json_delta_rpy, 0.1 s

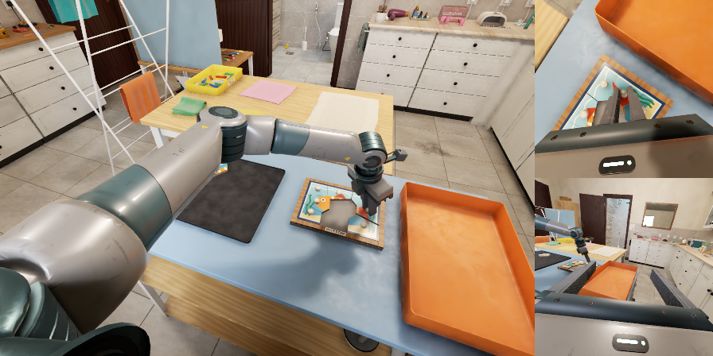R 339 -450 272, 93 36 -7, 36 -93 -3, 128. L 720 -27 43, 24 -22 -94, -66 -75 0, 18. Base. Head 26 43. Camera 128 35 637, 66 32 -68, 44 -90 0

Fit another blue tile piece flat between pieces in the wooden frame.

{"left": {"position": {"x": -0.2, "y": -0.4, "z": -1.5}, "grip": 0.00}}
